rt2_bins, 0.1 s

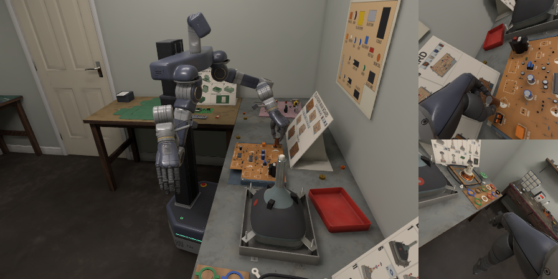R 201 -602 918, 0 0 -100, 50 -86 0, 96, tips 15 -12 123, 21 106 124, 4 106 125, -13 107 122, -28 104 102. L 476 -34 844, -1 0 -100, -85 53 1, 10, tips 15 -29 124, 15 -64 125, 7 -44 63, -10 -43 57, -22 -42 51. Base. Camera 607 -1210 1443, -36 81 -46, 93 37 -6

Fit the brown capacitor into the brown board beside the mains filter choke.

0 128 128 128 128 128 128 0 128 128 128 128 128 128 128 128 128 128 128 128 128 128 128 128 125 123 128 128 126 255 129 126 128 129 129 128 128 128 128 128 128 128 128 128 128 128 128 128
